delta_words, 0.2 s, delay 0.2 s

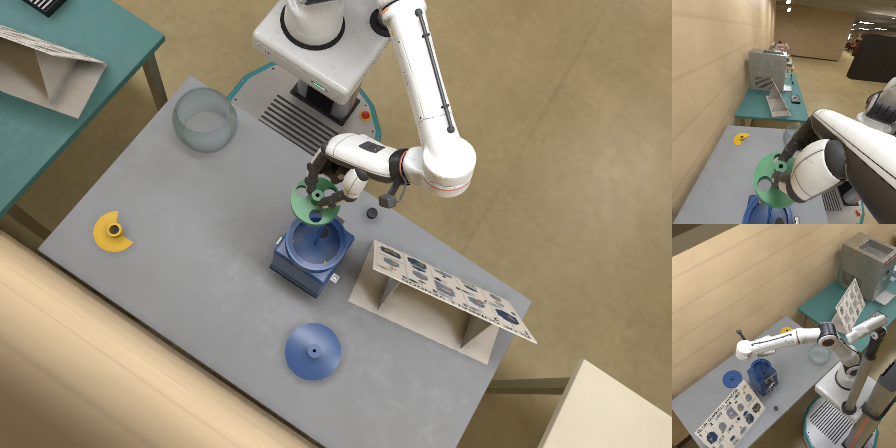R 116 1062 375, -36 89 -29, -64 -1 77, 5, tips 21 48 176, 22 85 178, 9 64 89, -14 61 80, -31 59 72. Base. Camera 2263, 13 95 28, 99 -14 0

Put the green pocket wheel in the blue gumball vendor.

R right 24 down 1 near 31 cw 1 close 5t504526491i504475490m500499501r499500500l501500501 B500500500
